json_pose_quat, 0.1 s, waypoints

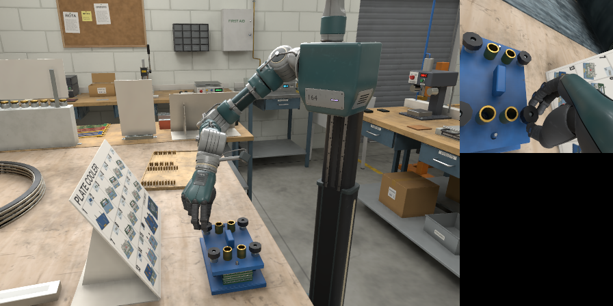R 547 -62 87, 2 0 -100, 88 47 2, 19, tips 12 31 124, 24 68 125, 6 63 123, -10 43 56, -22 42 51. Base. Camera 1042 529 545, -67 -67 -32, -71 71 0
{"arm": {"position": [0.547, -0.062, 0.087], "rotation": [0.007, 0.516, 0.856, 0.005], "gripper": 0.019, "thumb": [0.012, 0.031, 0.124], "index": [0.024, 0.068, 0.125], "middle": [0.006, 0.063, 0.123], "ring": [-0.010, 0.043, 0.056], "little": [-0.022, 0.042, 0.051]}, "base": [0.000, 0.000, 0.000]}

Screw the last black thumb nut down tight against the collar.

{"arm": {"position": [0.545, -0.059, 0.087], "rotation": [0.005, 0.515, 0.857, 0.005], "gripper": 0.024, "thumb": [0.013, 0.028, 0.124], "index": [0.025, 0.070, 0.125], "middle": [0.006, 0.066, 0.123], "ring": [-0.010, 0.041, 0.057], "little": [-0.021, 0.040, 0.052]}}
